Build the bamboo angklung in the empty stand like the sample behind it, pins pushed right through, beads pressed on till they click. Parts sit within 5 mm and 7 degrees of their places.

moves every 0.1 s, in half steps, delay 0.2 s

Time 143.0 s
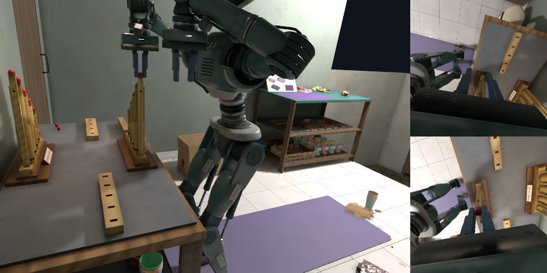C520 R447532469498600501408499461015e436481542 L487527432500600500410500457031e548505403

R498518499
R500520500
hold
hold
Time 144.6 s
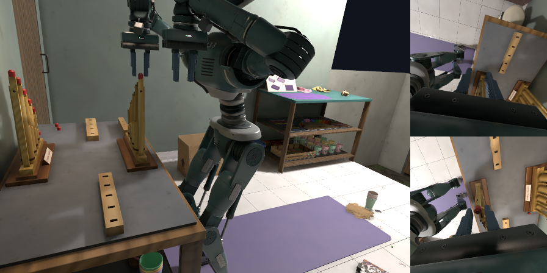C520 R447530468498600502408499460027e437481542 L487527432500600500410500457031e548505403

hold
hold
R500500500500500500473
hold
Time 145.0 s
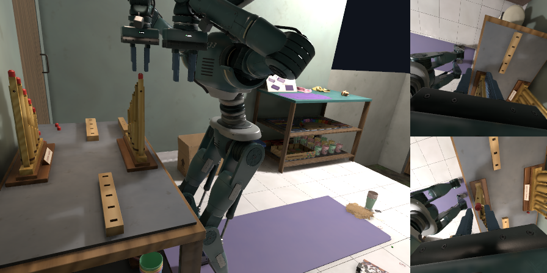C520 R447527469498600501408499461027e438479542 L487527432500600500410500457031e548505403

hold
hold
hold
hold
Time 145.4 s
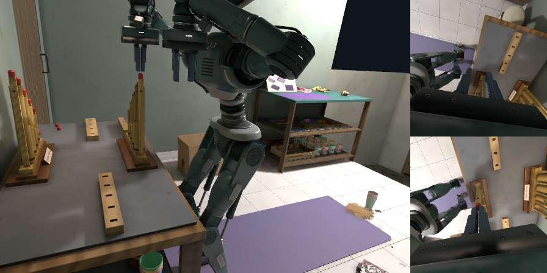C520 R447527469498600501408499461000e438479542 L487527432500600500410500457031e548505403

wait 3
R501504498
R503508499
R502510501
R499510502
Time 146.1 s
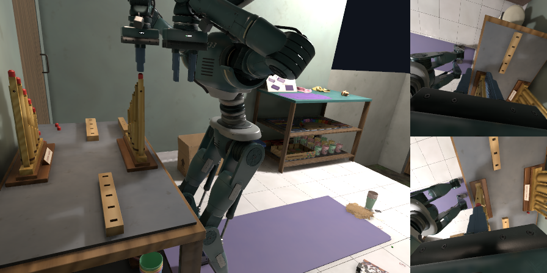C520 R447527468498600501408499461000e437480542 L487527432500600500410500457031e548505403

R497510501
R500514500
R500518500
R500522500
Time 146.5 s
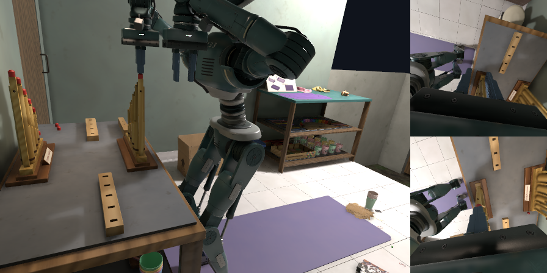C520 R447528469498600501408498461000e437480542 L487527432500600500410500457031e548505403

R500526500
R500528500
hold
hold
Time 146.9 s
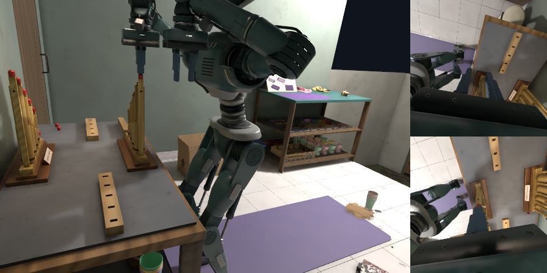C520 R448529469498600500408498461000e437480542 L487527432499600500410500457031e549505403

R498510499
R498496499503498499527
R500494500
R502494501
hold
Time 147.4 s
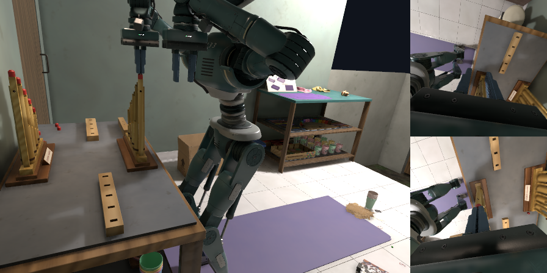C520 R447528468498600501408499460006e437480542 L487527432500600500410500457031e549505403

hold
hold
R500502500
R500510500
R500518500
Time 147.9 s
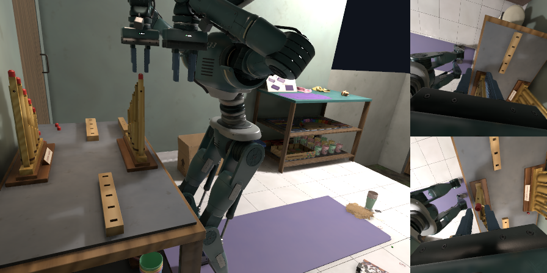C520 R447528469498600501408499460027e437480542 L487527432500600500410500457031e548505403

R500522500
R500518500e499500502
R500510500
hold
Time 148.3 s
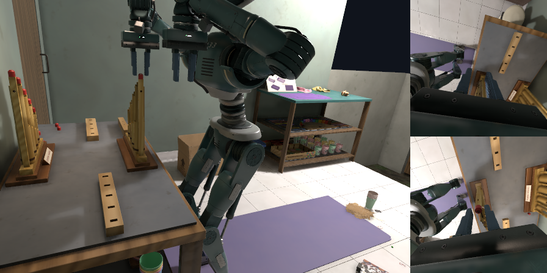C520 R447531469498600501408499460027e436481542 L487527432500600500410500457031e548505403

hold
R500500500500500500473
hold
hold
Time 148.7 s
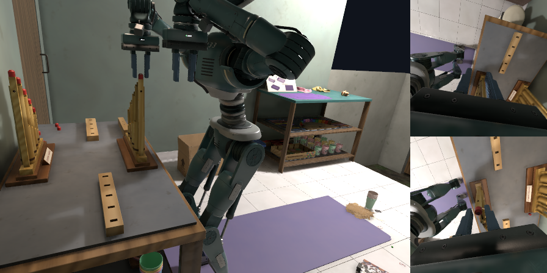C520 R447532469498600501408499460027e437481542 L487527432500600500410500457031e548505403

hold
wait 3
R500496500
R500494500
hold
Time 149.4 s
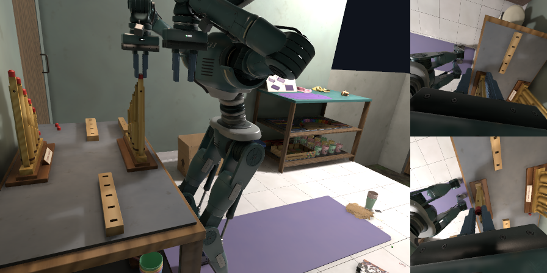C520 R447532469498600501408499460015e437481542 L487527432500600500410500457031e548505403

hold
hold
R500504500
R500508500
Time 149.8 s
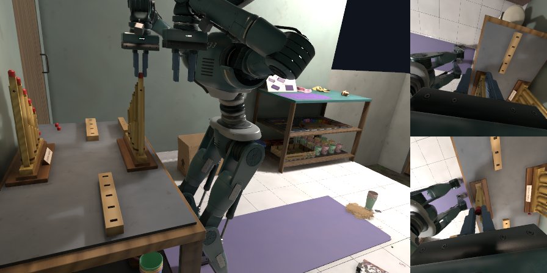C520 R447531469498600501408499460015e437481542 L487527432500600500410500457031e548505403

hold
R497502501500500500516
hold
R500504500
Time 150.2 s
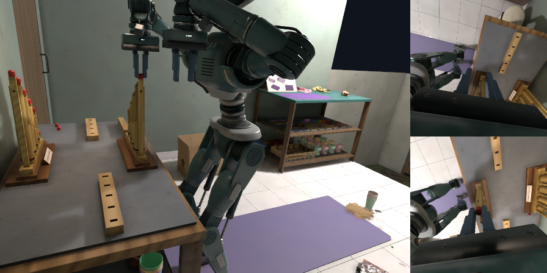C520 R447532469498600501408499460015e437481542 L487527432500600500410500457031e548505403

hold
R500496500
R500476500
R498458504
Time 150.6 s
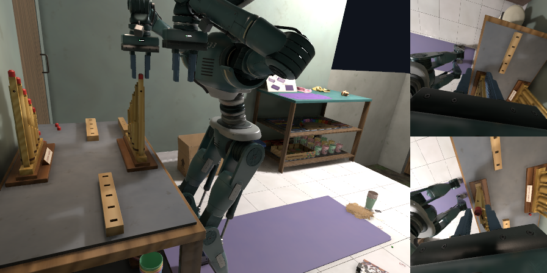C520 R447533469498600501408499460031e436481542 L487527432500600500410500457031e548505403

R492460514498502499500
R480474526496504500500
R467498544494508499500
R458520560492510499500
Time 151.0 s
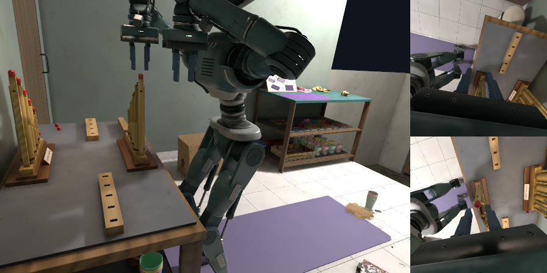C520 R446525470498600500408499461031e437478543 L487527432500600500410500457031e548505403

R448536573490512498500
R443540580489512500500
R440542581490512498500
R441544579492512499500e470524601
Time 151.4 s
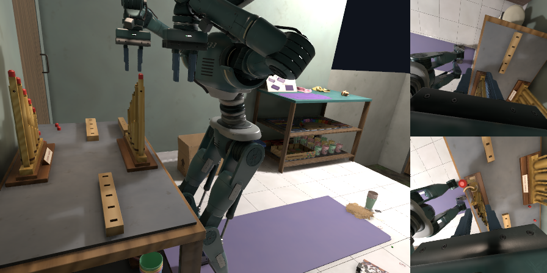C520 R437530484499600493405497468031e428479559 L487527432500600501410500457031e548505403

R439546578490512498500
R438544575489512500500
R436546574489514500500
R437550573489514500500
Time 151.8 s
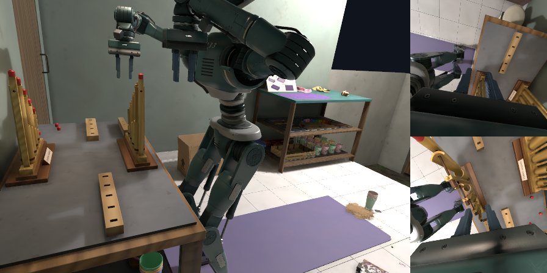C520 R424540501499599486403496477031e421485581 L487527432500600501410500457031e548505403

R437550573487514499500
R435550572489514500500e511538588
R435550572489514500500e516536577
R436550570489514500500e519540574
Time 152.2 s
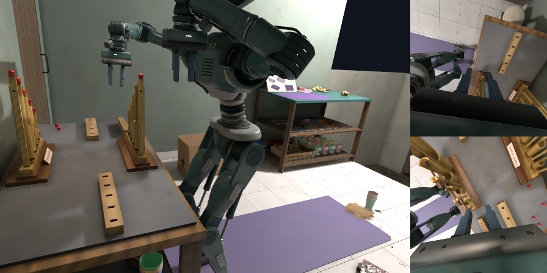C520 R410550517498597477401495487031e420495602 L487527432500600501410500457031e548505403

R436550570489514500500e524536570
R433548571487514499500
R433548571487514499500
R433550571487514499500
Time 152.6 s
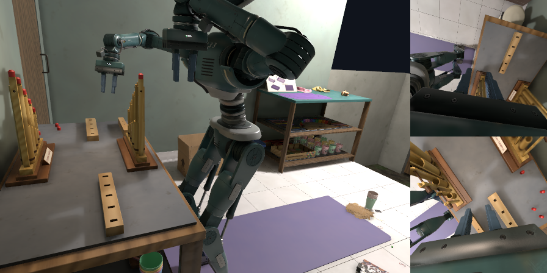C520 R397561532496595469400495498031e424503618 L487527432500600500410500457031e549505403

R433550571488514501500
R435550572488514501500
R435550572489514500500
R433550571489514500500
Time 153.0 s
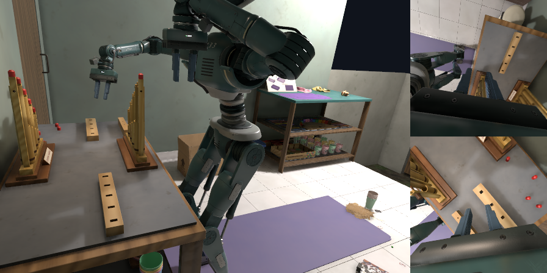C520 R381573550492592460401496509031e431512630 L487527432500600500410500457031e548505403

R432550570491514500500
R433550571491512500500e500518500
R433550571488512501500e499520497
R433550571488514501500e493526490
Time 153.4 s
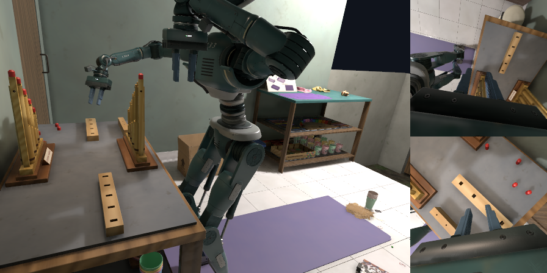C520 R369583564489589456402497518031e433516633 L487527432500600500410500457031e548505403

R436550570489514500500
R439544563489512500500
R453536551493510501500
R467526536495508502500
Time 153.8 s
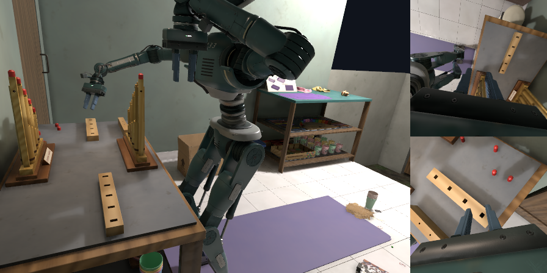C520 R356593579485585449404500527031e431521631 L487527432500600500410500457031e548505403

R483512519
hold
hold
hold
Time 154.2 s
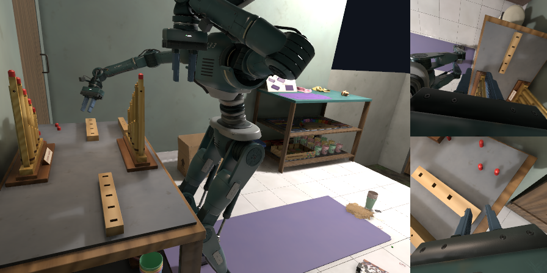C520 R350598585483583447405500531031e429527626 L487527432500600500410500457031e548505403

B500500501
B499497506
B497492516
B495486528
B493481539
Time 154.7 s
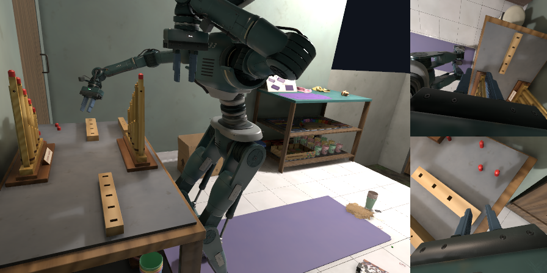C520 R349598584483583447405500530031e428527626 L488527432500600501410500455031e549505403

B492476548
B491472557
B490468565
B489465570
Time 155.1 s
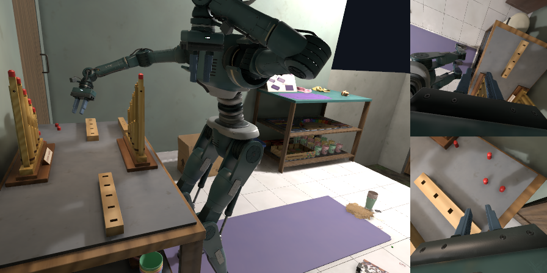C520 R344598571490583445402500518031e419527623 L500527437500600500417500445031e563505414

B489463574
B489463576
B489463576
B489464574
